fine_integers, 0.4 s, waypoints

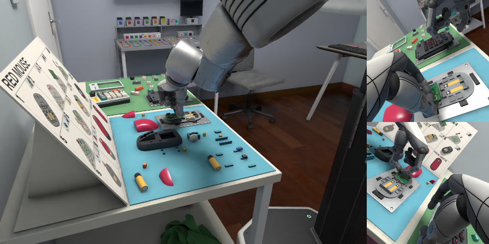R 476 -174 58, 11 12 -99, 85 50 16, 21, tips 15 25 122, 17 77 124, 7 47 81, -11 43 72. L 525 -19 34, -5 -13 -99, -48 87 -9, 0, tips 18 -43 123, 19 -59 123, 7 -47 75, -11 -45 66. Base. Camera 495 720 363, 1 -90 -44, -100 -1 0
47624,-17416,5782,15388,26914,2521,2081,1547,2485,12207,1740,7659,12368,672,4713,8069,-1078,4325,7176,52478,-1931,3436,7457,-29607,1729,0,1836,-4289,12263,1925,-5879,12346,722,-4729,7509,-1060,-4467,6634,0,0,0

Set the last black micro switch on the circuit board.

47626,-17436,5774,15387,26914,2513,2046,1563,2481,12203,1709,7653,12417,670,4698,8105,-1156,4326,7137,52568,-1895,2689,7557,-29676,1696,0,1743,-4521,12133,1928,-5598,12193,716,-4726,7495,-1058,-4469,6625,9,-10,0
